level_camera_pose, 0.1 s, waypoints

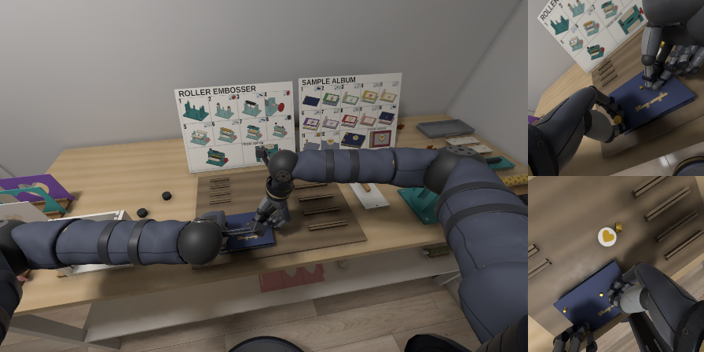R -21 526 319, -63 70 -33, 62 72 32, 0, tips 15 40 124, 24 50 125, 6 47 124, -9 41 61, -21 40 55. L -112 524 272, 0 100 0, 21 0 -98, 11, tips 15 -32 124, 25 -55 126, 6 -59 125, -11 -43 56, -22 -42 51. Base. Head -10 46. Camera 574, 0 72 70, 100 0 0
R495631330437570467562572532000t500500500i500500500m500500500r500500500l500500500 L472631318500600500521500402011t500500500i500500500m500500500r500500500l500500500 B500500500 E500500

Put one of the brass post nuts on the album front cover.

R495632329437569466561572532000t500505499i499497499m500503501 L472631317500600500484500401001t502489497i498506498m500508497r501501500
